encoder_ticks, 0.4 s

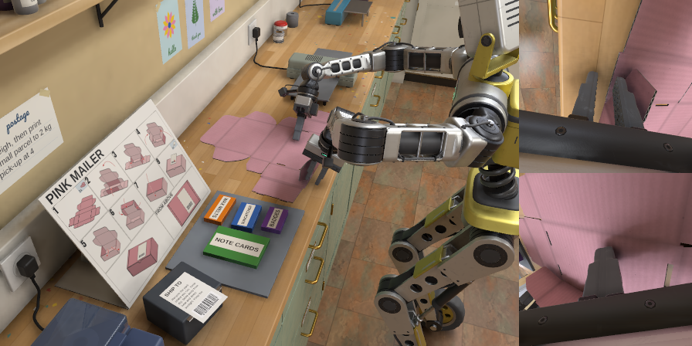R joints 73 26 -78 71 -75 63 -149, 536 -17 17, 1 63 -78, 10 -77 -62, 0. L joints 109 45 -123 122 -106 63 -10, 420 170 19, 29 -1 -96, 96 -2 29, 20. Torso joints 372. Base. Camera 132 1244 862, 31 -74 -60, -92 -39 0
2881,2342,1155,2860,1189,2763,352,0,3294,2557,652,3440,842,2763,1931,20,372,0,0,2048

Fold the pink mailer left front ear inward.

2876,2339,1150,2856,1188,2766,351,0,3275,2469,702,3264,1054,2813,1773,59,372,0,0,2048
